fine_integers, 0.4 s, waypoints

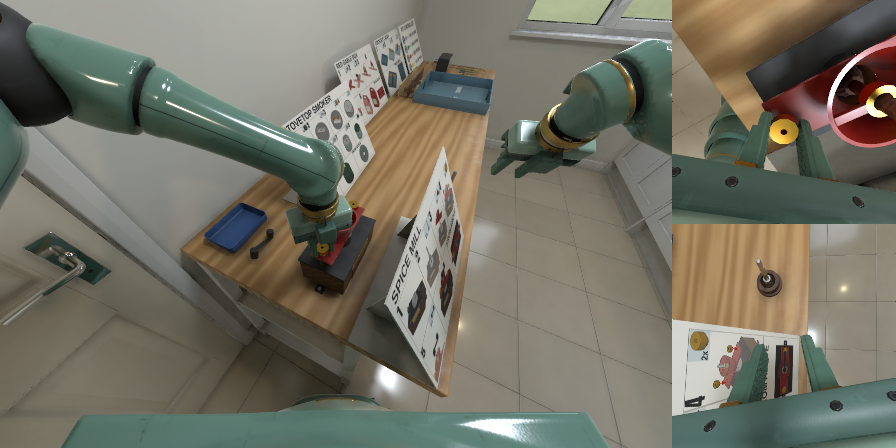R 520 -362 1125, 46 -12 -88, -24 -97 1, 36. L 407 27 1005, 1 0 -100, 37 -93 1, 27. Base. Head 0 49. Camera 132 -1 1406, 65 0 -76, 0 -100 0
51961,-36232,112500,29616,-3575,7496,3600,40663,2747,100511,30815,5881,74,2692,0,0,0,-47,8619

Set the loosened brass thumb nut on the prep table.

51959,-36218,112495,29615,-3574,7494,3600,41080,8001,100019,31346,-1781,1,0,16,-3,2,-25,8604
